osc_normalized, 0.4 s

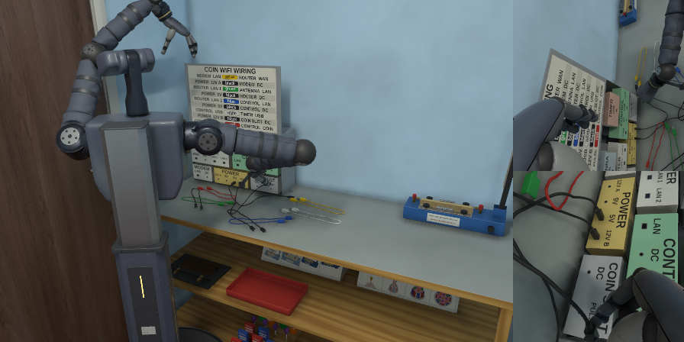R 476 -424 860, 36 -59 -72, 84 54 -2, 0, tips 15 35 124, 16 56 126, 6 44 67, -10 40 60, -21 40 54. L 423 -93 1450, 15 16 -97, -13 98 15, 96, tips 15 12 123, 21 -106 124, 4 -106 125, -13 -107 122, -28 -104 102. Base. Camera -1350 -373 1599, 94 -1 -35, -2 -100 -3

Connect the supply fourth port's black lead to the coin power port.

[0.244, 0.374, -0.142, -0.008, -0.008, 0.472, 1.00, 0.001, 0.032, -0.019, 0.007, -0.027, -0.020, 0.000, 0.007, -0.016, 0.001, 0.005, -0.009, -0.004, 0.012, -0.009, 0.000, 0.000, 0.000, 0.000, 0.000, 0.000, -1.00, 0.000, 0.000, 0.000, 0.000, 0.000, 0.000, 0.000, 0.000, 0.000, 0.000, 0.000, 0.000, 0.000, 0.000, 0.000, 0.000, 0.000, 0.000]
